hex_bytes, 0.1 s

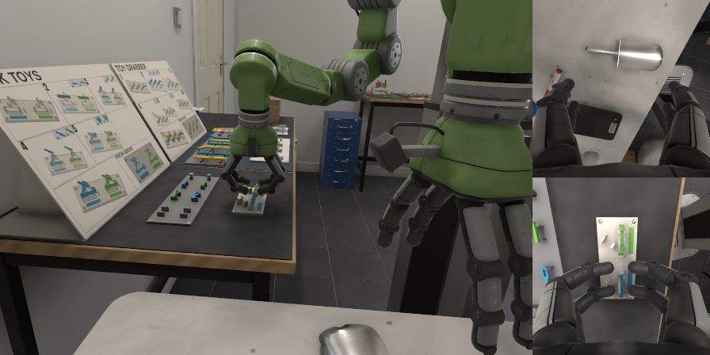R -16 274 687, 1 98 18, 100 0 -5, 17, tips 18 -16 131, 18 16 131, -18 17 131, -18 -17 131. L 174 192 282, 0 100 0, -19 0 98, 126, tips 18 74 147, 18 -74 147, -18 -74 147, -18 74 147. Base. Camera 1108, 1 34 94, 100 -4 0

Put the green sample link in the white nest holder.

81E73A7E3800800800DD38008008008008008008008008008008008007FB8027FE800800800000800800800800800800800800800800800800800800800
